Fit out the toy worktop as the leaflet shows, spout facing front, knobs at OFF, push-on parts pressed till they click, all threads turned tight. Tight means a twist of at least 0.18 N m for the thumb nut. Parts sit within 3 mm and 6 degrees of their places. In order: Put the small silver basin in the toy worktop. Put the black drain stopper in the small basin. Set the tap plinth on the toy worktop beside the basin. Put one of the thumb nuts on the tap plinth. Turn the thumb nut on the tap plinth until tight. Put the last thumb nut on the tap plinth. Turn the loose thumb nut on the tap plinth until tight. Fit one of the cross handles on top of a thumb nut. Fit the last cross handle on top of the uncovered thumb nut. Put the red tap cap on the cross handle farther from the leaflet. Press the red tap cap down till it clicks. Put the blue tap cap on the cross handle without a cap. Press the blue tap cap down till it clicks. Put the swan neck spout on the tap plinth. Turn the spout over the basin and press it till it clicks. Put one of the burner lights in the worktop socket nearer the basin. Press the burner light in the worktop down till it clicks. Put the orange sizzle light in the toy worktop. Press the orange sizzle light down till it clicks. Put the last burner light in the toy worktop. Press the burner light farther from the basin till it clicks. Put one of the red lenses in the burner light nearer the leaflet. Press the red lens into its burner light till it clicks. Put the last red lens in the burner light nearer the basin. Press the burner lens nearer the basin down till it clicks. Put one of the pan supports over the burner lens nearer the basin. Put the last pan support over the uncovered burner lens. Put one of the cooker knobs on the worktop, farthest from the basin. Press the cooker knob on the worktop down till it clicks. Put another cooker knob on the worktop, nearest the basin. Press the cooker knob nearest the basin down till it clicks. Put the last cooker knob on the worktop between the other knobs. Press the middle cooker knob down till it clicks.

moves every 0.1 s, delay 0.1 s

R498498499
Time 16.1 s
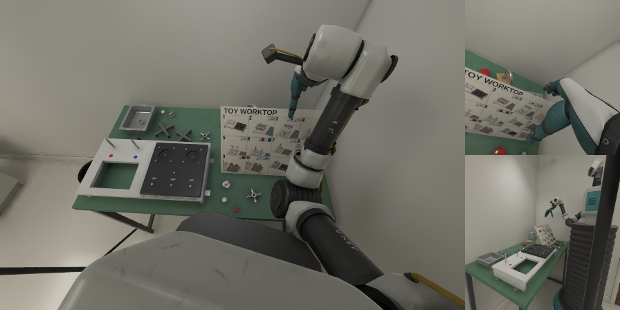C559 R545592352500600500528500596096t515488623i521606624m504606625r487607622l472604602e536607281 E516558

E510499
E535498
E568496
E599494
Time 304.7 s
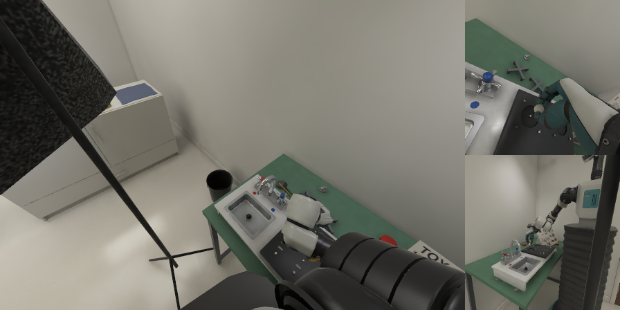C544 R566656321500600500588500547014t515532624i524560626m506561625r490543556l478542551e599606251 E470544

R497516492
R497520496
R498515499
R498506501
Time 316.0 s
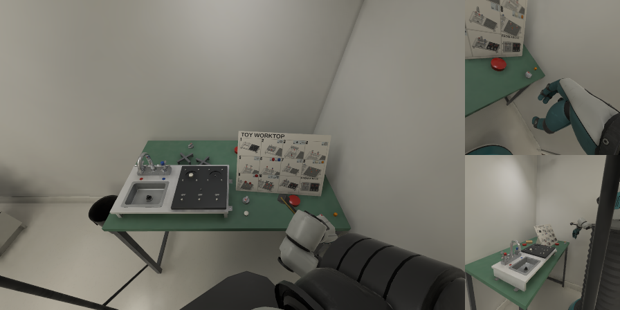C544 R565656314500600500590500544038t515520625i523573626m507573625r490540566l479539560e593611241 E470544

R515514553500516500500
R528516555500521499500
R537515548500523500500
R546514540500525500500
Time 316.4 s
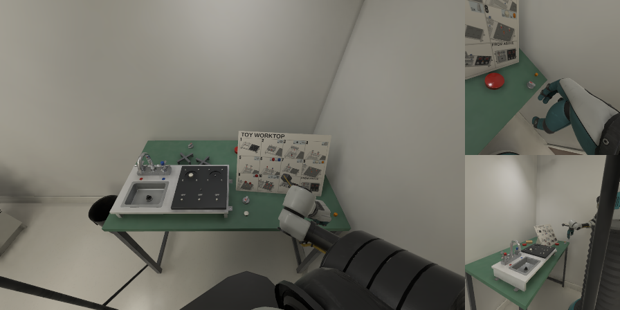C544 R575662332500600500598500520038t515520625i523573626m507573625r490540566l479539560e599606264 E470544

R551513534500527500500
R555513528500528500500
R558513522500529500500
R560514516500529500500
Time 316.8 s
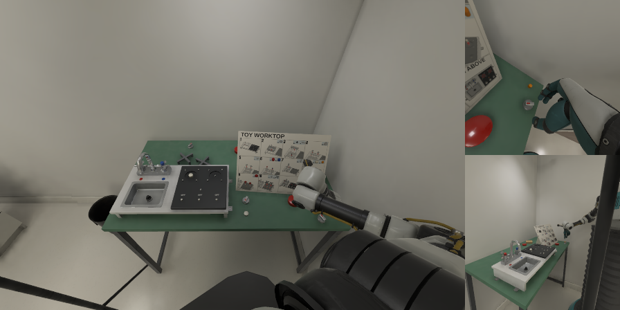C544 R596668344500600500599500483038t515520625i523573626m507573625r490540566l479539560e603595278 E470544

R558516511500528500500
R544518506501521499500
R526518502500513499500
R510512499
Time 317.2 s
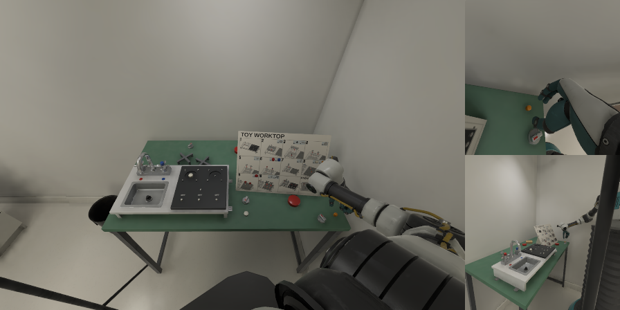C544 R614675347500600500589500454038t515520625i523573626m507573625r490540566l479539560e598599282 E470544

hold
hold
R498499499
hold
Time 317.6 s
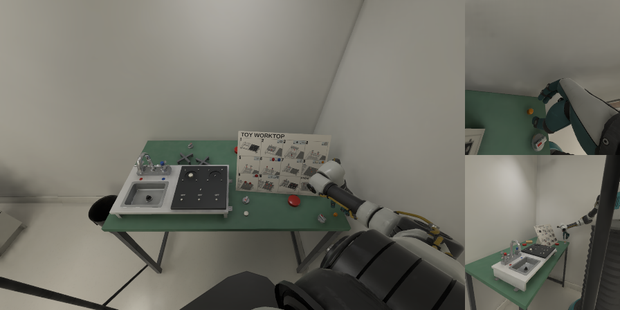C544 R615677347500600500589500454038t515520625i523573626m507573625r490540566l479539560e596601282 E470544

hold
R500510500501500500500t500506500i500494500m500495500
R501522500
R500527499t500502500i500498500m500498500
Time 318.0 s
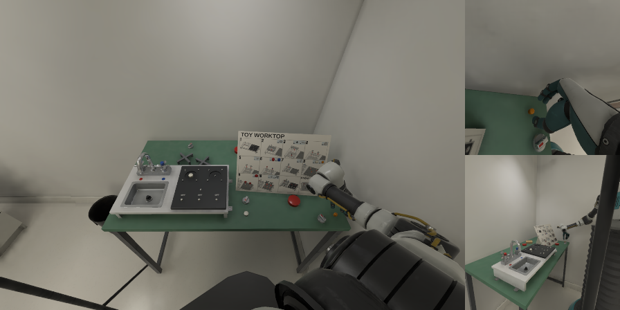C544 R615681347500600500589500454030t516524625i523569626m507569625r490540566l479539560e593605282 E470544

R499521499t500505499i500496499m500497499r500500499l500500499
R498513499t499501500i500499500m500499500r500500501l500501500
R499508500r500500501l500501500
Rl500500501
